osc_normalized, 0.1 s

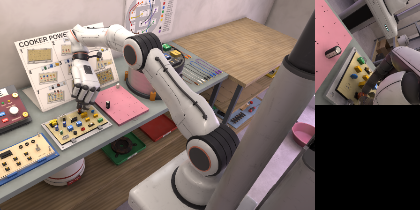R 635 70 36, -4 40 -91, -100 5 7, 0, tips 20 54 175, 23 80 177, 10 65 89, -14 61 80, -31 60 73. Base. Camera -111 488 780, 49 -60 -64, -69 -71 15

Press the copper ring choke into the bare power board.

[0.000, 0.000, 0.000, 0.000, 0.000, 0.000, 1.00, 0.002, -0.008, 0.006, 0.001, 0.013, 0.004, 0.000, 0.000, 0.000, 0.000, 0.000, 0.000, 0.000, 0.000, 0.000, 0.000, 0.000, 0.000]
